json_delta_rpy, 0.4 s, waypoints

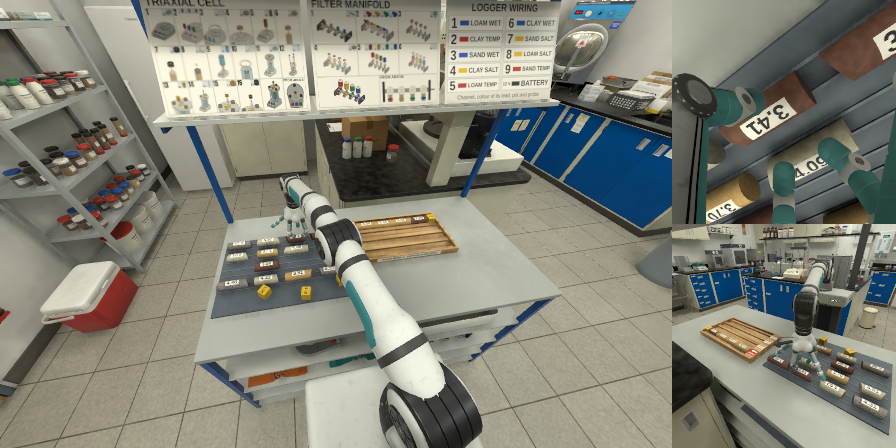R 783 208 941, 0 0 -100, -100 1 0, 53, tips 0 -34 146, 111 -36 131, 20 28 146, -20 28 147, -112 -36 130. Base. Camera 26 176 1663, 72 -14 -68, -18 -98 0

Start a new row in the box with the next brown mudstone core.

{"arm": {"position": {"x": 0.2, "y": -0.9, "z": 0.2}, "rotation": {"roll": 0.1, "pitch": 0.0, "yaw": 0.0}, "thumb": {"thumb_x": 0.0, "thumb_y": -0.1, "thumb_z": 0.0}, "index": {"index_x": 1.9, "index_y": -0.7, "index_z": -1.9}, "middle": {"middle_x": -0.4, "middle_y": -0.7, "middle_z": -0.1}, "ring": {"ring_x": 0.1, "ring_y": -0.1, "ring_z": -0.1}, "little": {"little_x": -1.8, "little_y": -0.2, "little_z": -1.9}}, "base": {"forward": 0.1, "left": 32.6, "turn_left": 0.0}}
